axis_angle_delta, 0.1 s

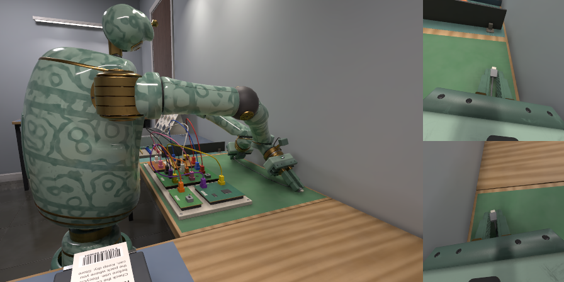R 632 -250 815, 14 -78 -61, -98 -18 0, 15. L 633 171 815, 16 78 -61, 98 -20 0, 15. Base. Camera 48 -824 1121, 41 89 -20, 91 -42 1

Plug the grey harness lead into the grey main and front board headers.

right position: 0.0 0.0 0.0; gripper: 2.8
left position: 0.1 0.0 -0.2; rotation: -0.53 -0.18 -0.83 0.3; gripper: 0.0
base: 0.0 0.0 0.0
